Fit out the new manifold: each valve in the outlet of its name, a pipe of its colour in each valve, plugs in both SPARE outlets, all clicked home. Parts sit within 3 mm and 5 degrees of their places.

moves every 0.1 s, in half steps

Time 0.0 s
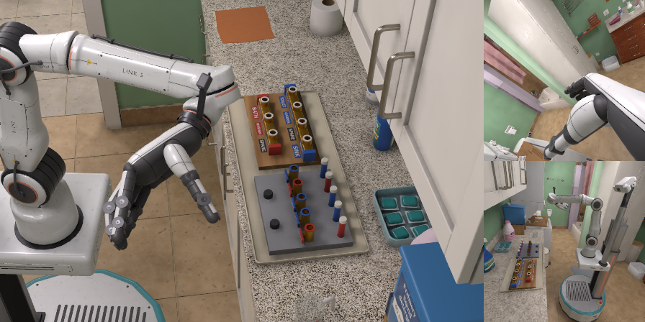C545 R467722439521530407402514483136t521485675i530648677m506649678r482650673l460647646e387701530

R498500500
R498494500
R498482500e500484500
R498468500e500466500
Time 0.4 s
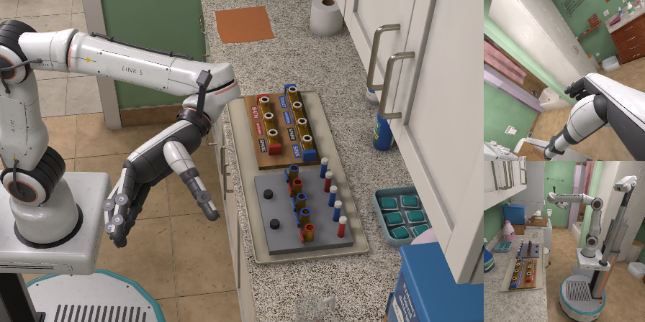C545 R467720439521530407402514483136t521485675i530648677m506649678r482650673l460647646e387700530

R500456500e500456500
R500448500e500458500
R498448500e500458500
R498456500e500458500
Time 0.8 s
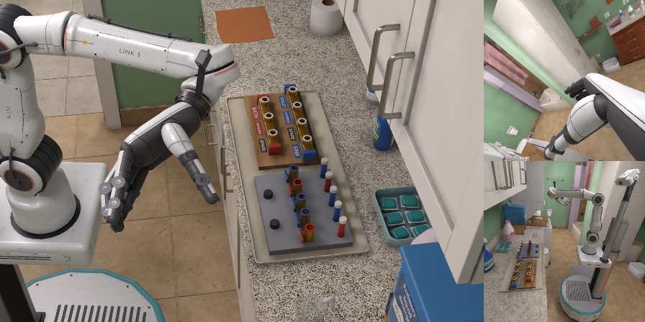C545 R467709439521530407402514483136t521485675i530648677m506649678r482650673l460647646e387691530

R498458500e500458500
R498458500e500460500
R498458500e500460500
R498460500e500460500
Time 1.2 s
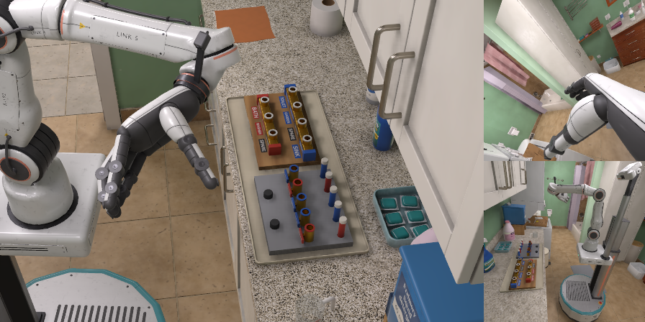C545 R467700439521530407402514483136t521485675i530648677m506649678r482650673l460647646e387682530

R500460500e500458500
R500468500e500458500
R498482500e500468500
R498494500
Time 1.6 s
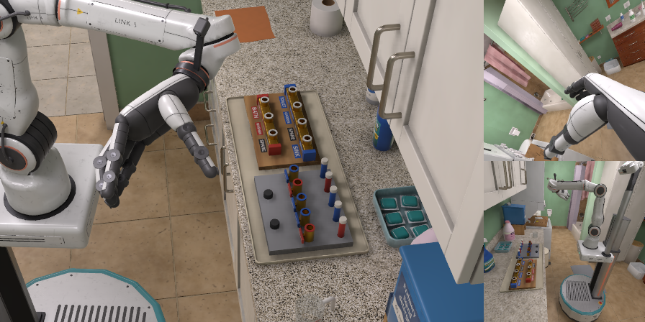C545 R467695439521530407402514483136t521485675i530648677m506649678r482650673l460647646e387674530

hold
hold
hold
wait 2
Ri501500500r500489502l500498501
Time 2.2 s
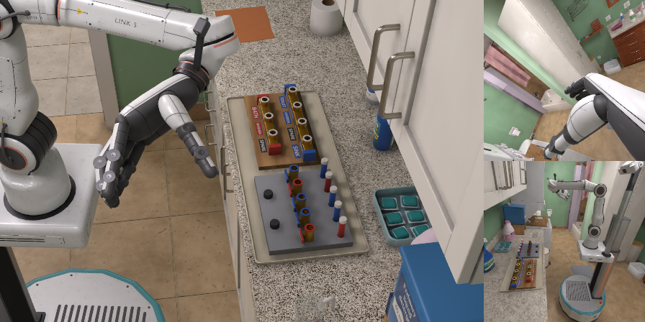C545 R467695439521530407402514483136t521485675i530648677m506649678r482649673l460647646e387674530

Ri502500500m502500500r500447494l502472509
Ri503500500m503500500r502413457l508428497
Rr504429429l510415458
Rr502470434l506447433
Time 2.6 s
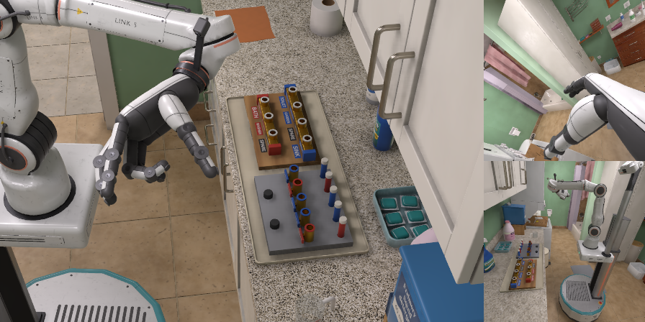C545 R467695439521530407402514483136t521484675i533648677m508649678r485557614l469558622e387674530

Rr501496467l502485452
Rl500501479
Rr500500497l501501494
R500502502500498502500t500505501i501492501m500494500l501501495
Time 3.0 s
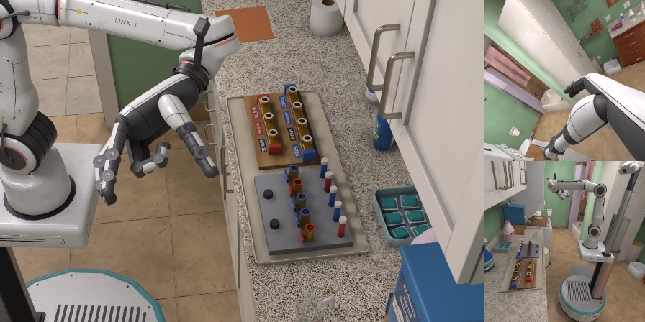C545 R467695439521530407402514483136t521484675i533648677m509649678r485557594l470555586e387674530

R502506510498496508500t500511501i501486501m500489500l501501498
R506514520494490516500t500512501i500487500m500488500
R510522528492484522500t500513500i500489500m500488500
R514524534492480526500t500512500i500488500m500488500
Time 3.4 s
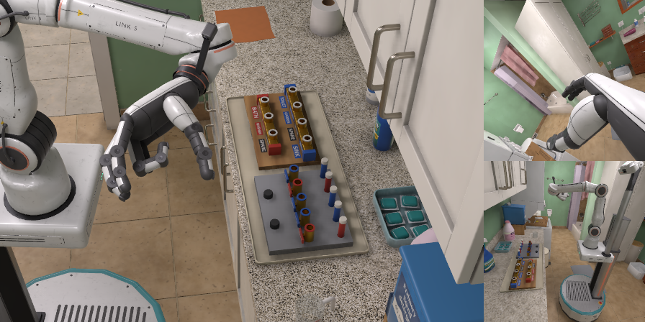C545 R469698444525529408404500474108t522501677i534630678m508633678r485557594l470556585e385673531

R516522536492480528500t500512500i500488500m500488500
R518522534492478528500t500513500i500489500m500488500
R518520532492478526500t500512500i500488500m500488500
R520516532492478526500t500510500i500488500m501488500
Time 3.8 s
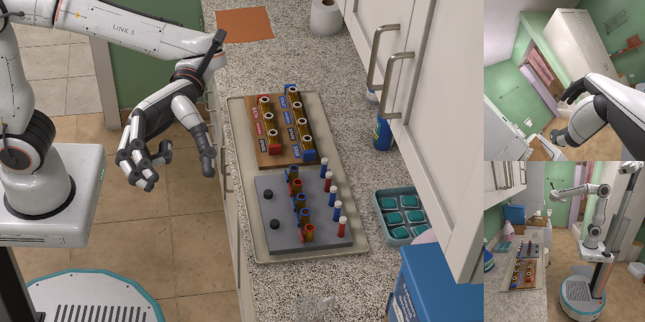C545 R474703451534529411411478459077t522517677i534613678m508617678r485557594l470556585e381673532

R522514534492476526500t500510500i500488500m501488500
R524516534492474526500t500510500i500488500m500488500
R524514534494474526500t500509500i500488500m500488500
R526514532494476526500t500509500i500489500m500488500
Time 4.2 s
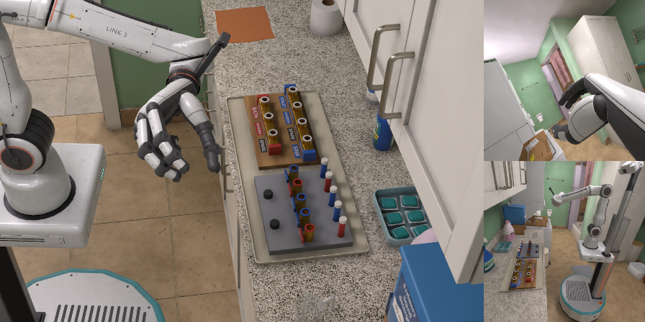C545 R480706459544532416427458446049t522529677i534597678m509601678r485557594l470556585e376673532

R526514534494476526500t500510500i500494500m500494500
R528514534494474524500t500510500i500497500m500495500
R528512534494474524500t500504499i500496499m500496499l500500499
R528514534494474526500t501519495i499489497m499487496r500501497l500500497
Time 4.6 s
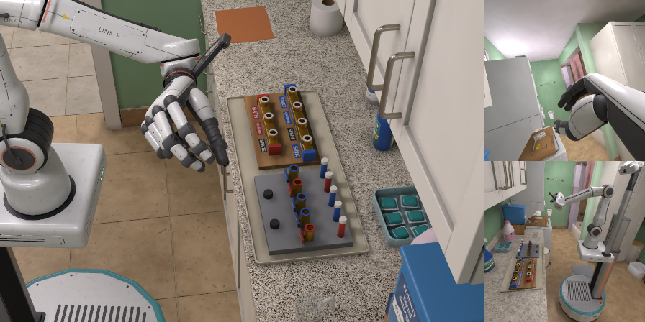C545 R487710467552537423448443437031t522539676i534590678m509593677r485557593l470556585e372673532

R528514534492476526500t500502500i500501500m500498500r501500500l501500500
R526514534492476526500t501511498i499496499m500496499r500500499l501500499
R528516534494476526500t499493502i500506501m500505502r500500502l500500501
R528516536494474526500l500500501
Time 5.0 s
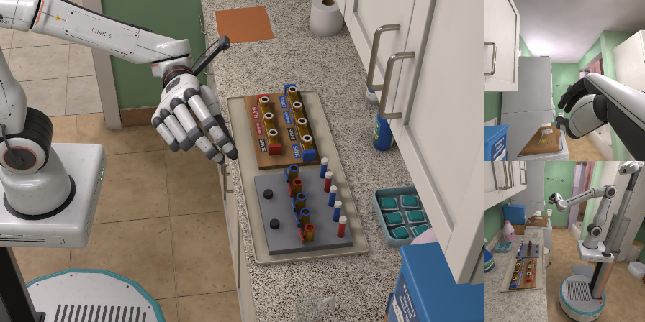C545 R494714476557544431472431433023t522545675i533590677m509590677r486557593l470556584e368674531

R526516536494474526500t499493502
R524516536494476528500
R524518536492476528500
R526518536492476528500
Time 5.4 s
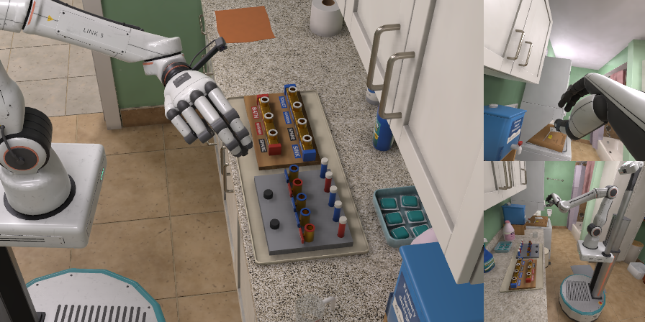C545 R500719484558552438500424435030t521541677i533592677m509592678r486557594l470556585e364674531

R524518534492476526500
R522520534492476526500
R522522536492476526500
R522522536492476526500
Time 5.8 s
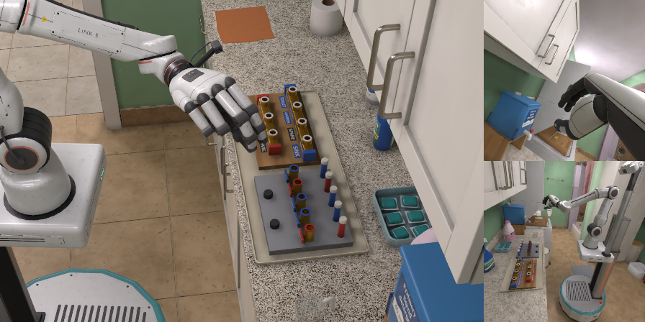C545 R505724492557560444526422443030t521541677i533592677m509592678r486557594l470556585e361675530

R520520534492476526500
R518520534492476526500
R518522534490474526500
R516522534490474524500
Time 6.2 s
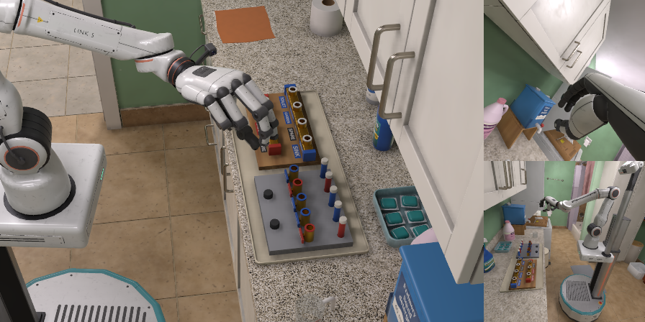C545 R509729500553567448551426456030t521541677i533592677m509592678r486557594l470556585e359675529

R514524534490474524500
R514524532490476524500
R514526532490476524500
R514526532490474524500
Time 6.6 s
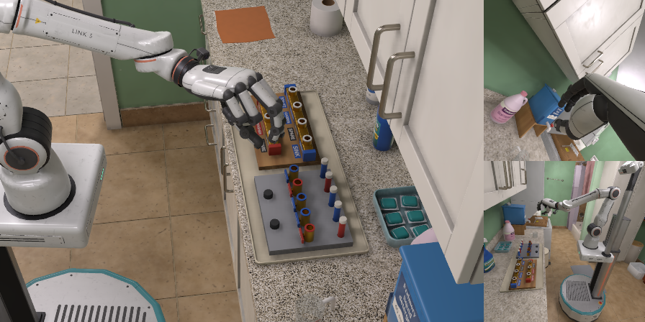C545 R512735508549572451570434473030t521541677i533592677m509592678r486557594l470556585e358675529

R512526532490472524500
R512526532490472522500
R510526532490474520500
R510528532490472520500
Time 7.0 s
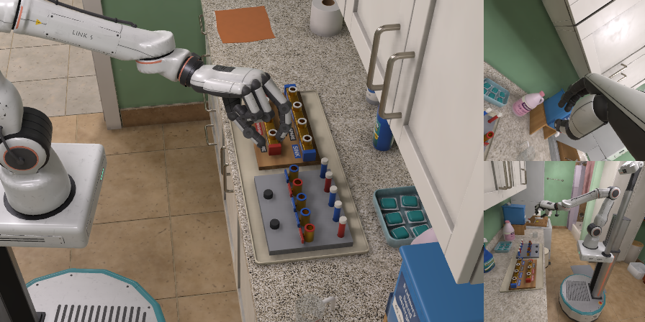C545 R515742516546576454584446494030t521541677i533592677m509592678r486557594l470556585e359675530

R510528532488472520500
R510530532488470518500
R510530534490470518500
R508530532490470516500
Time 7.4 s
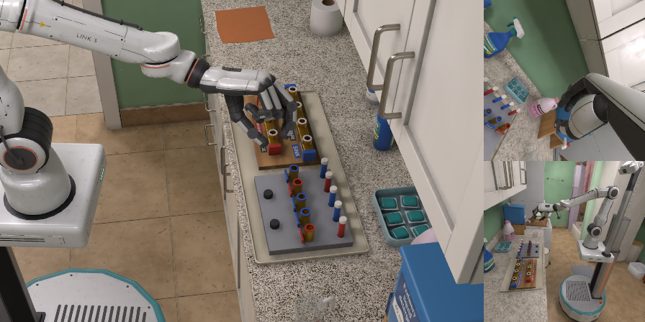C545 R517749523545578457589459518030t521541677i533592677m509592678r486557594l470556585e361675531

R510530532488470514500
R510534534488468514500
R510532534490468512500
R508534534490468510500
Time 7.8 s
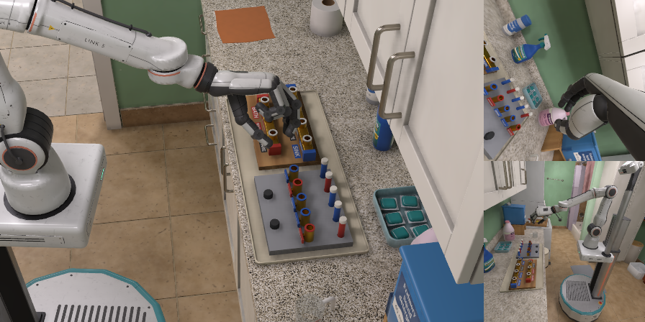C545 R519756531547579460586471543030t521541677i533592677m509592678r486557594l470556585e366674531

R508536534490466510500
R510540534490466508500
R512540536490466506500
R512542538490466504500
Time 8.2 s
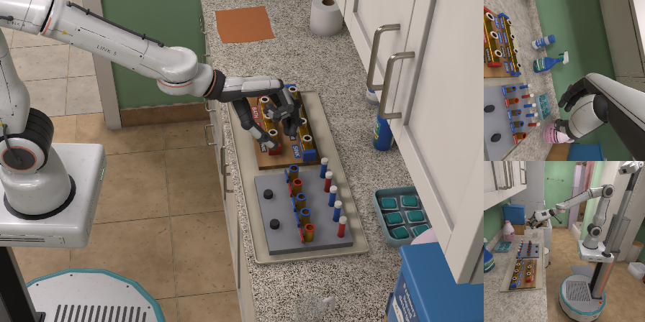C545 R522765540552578465573481566030t521541677i533592677m509592678r486557594l470556585e373673532

R512542536490466500500
R512546538490464498500
R510550538492464496500
R510556538492466494500
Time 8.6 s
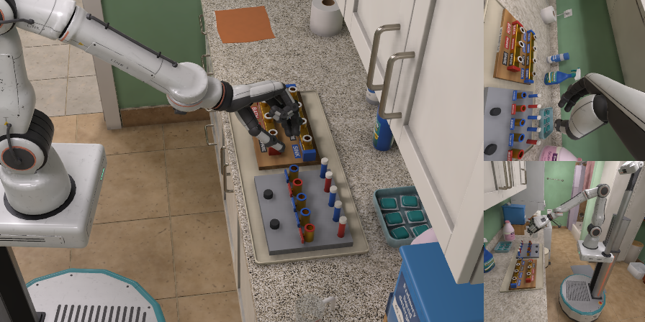C545 R525775549561575473553486584030t521541677i533592677m509592678r486557594l470556585e383673533

R510560538490466492500
R508566542488466490500
R506568540488468488500
R502556530492476490500
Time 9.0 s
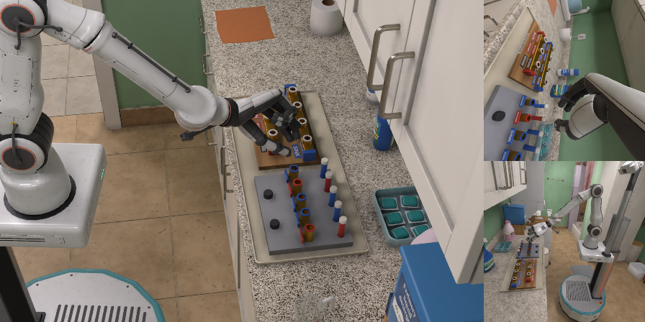C545 R528789559572567483530492595030t521541677i533592677m509592678r486557594l470556585e397675533

R500528514498488494500
hold
hold
hold
hold
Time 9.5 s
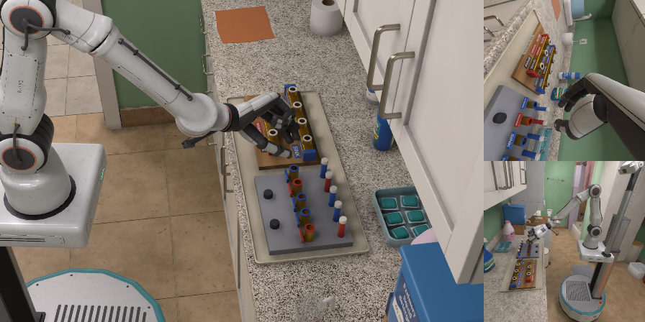C545 R528791560574566485527491596030t521541677i533592677m509592678r486557594l470556585e401676533

hold
R496498498
hold
hold
hold
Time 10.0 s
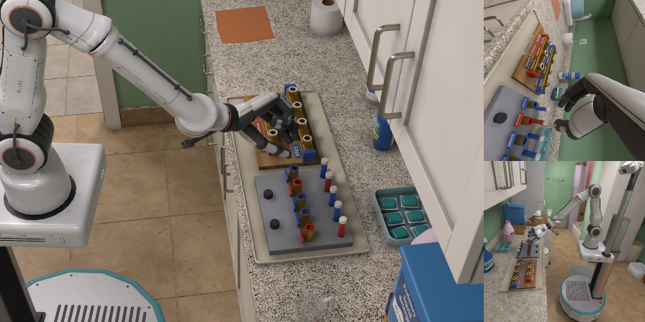C545 R528791560573566485527491596030t521541677i533592677m509592678r486557594l470556585e400676533

R498536516492488494500
R496570530486478486500
R496576530486478484500
R494560522488484486500
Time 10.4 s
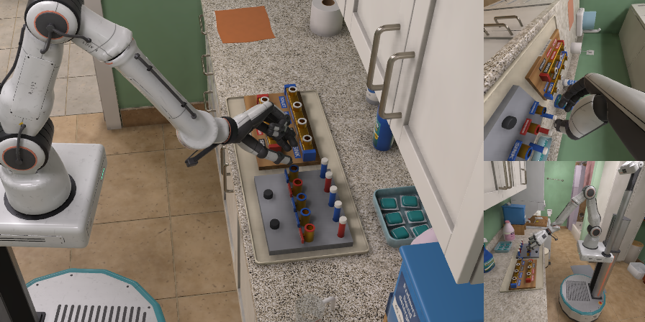C545 R528803565581558489514498599030t521541677i533592677m509592678r486557594l470556585e411679534

R496536510
R498518502498496498500
R500504498
hold
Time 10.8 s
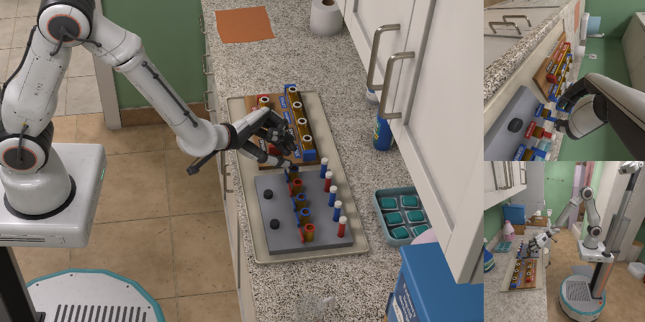C545 R528807566582556490512500599030t521541677i533592677m509592678r486557594l470556585e416682535

hold
hold
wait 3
R504518496500502500500
R510538494
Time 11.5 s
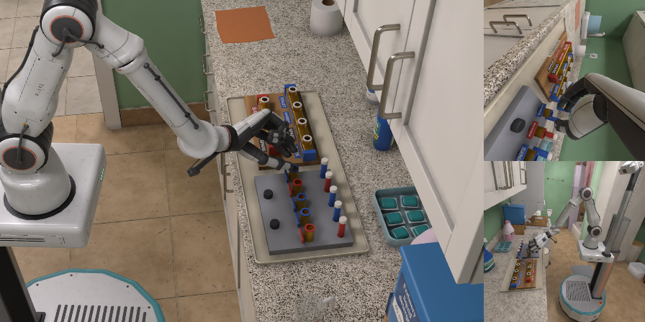C545 R529810566582557490512500599030t521541677i533592677m509592678r486557594l470556585e417682535

R512542494
R508534496t500502500i501499501m500498500
R504528498t500504499i500501500m500499499
R504524498t501510498i500497499m500496499r500500497l500500497
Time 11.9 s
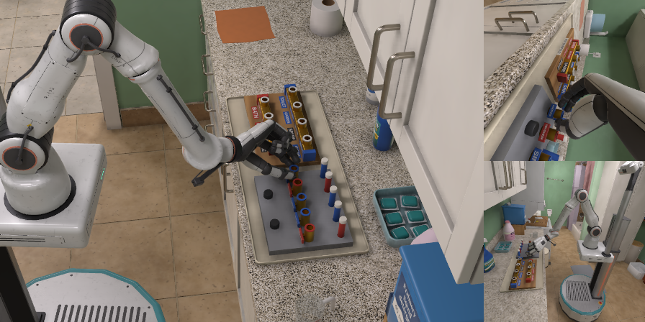C545 R531817565582556490512500599026t521544676i533592678m509590677r486557594l470556585e425687535

R504518498t500504500i500495500m500496500r500499500l501500500
R500510498t500497501i500497501r500500501
R498504500i500497501m500502501
Ri500495500
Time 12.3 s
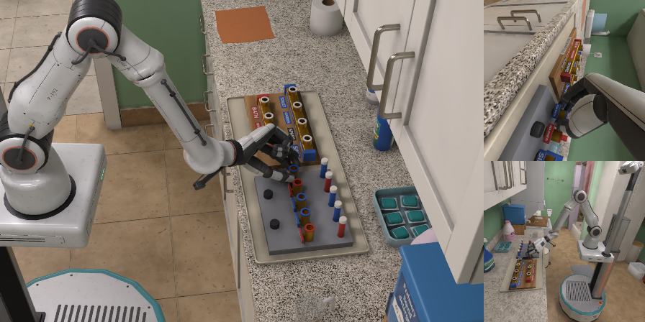C545 R531820565582556490512500599024t521543677i534588678m509589678r486557594l470556585e428689535

Ri500494500
Rt500502499i500498499m500499499
Rt501512497i499496498m500494498r500500498l500500498
Rt502520495i498492497m500490497r500500496l500500496
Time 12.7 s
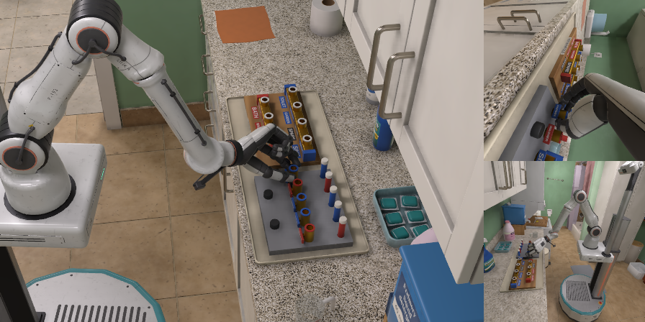C545 R531820565582556490512500599020t521545676i534586678m509587677r486557593l470556584e428689535

R498496498t502523493i498488496m500490496r500500496l501500496
Ri498487496r500500496l501501496
Ri498486495m499491496r500500496l501501496
Rr500500496
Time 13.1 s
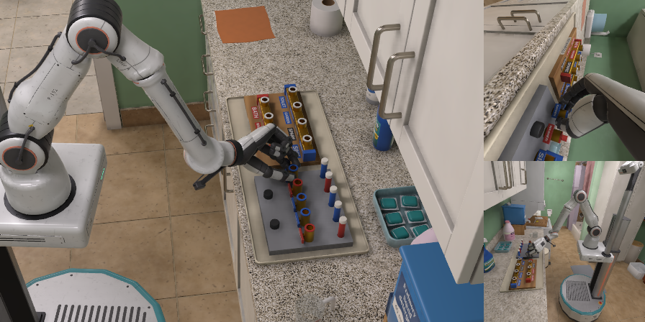C545 R531820565582556490512500599018t521547676i534585678m508586677r486557587l470557578e428689535

Rr500501496l500501497
Rr500501496l500501497
R498490498
R498474498r499501497l500501497
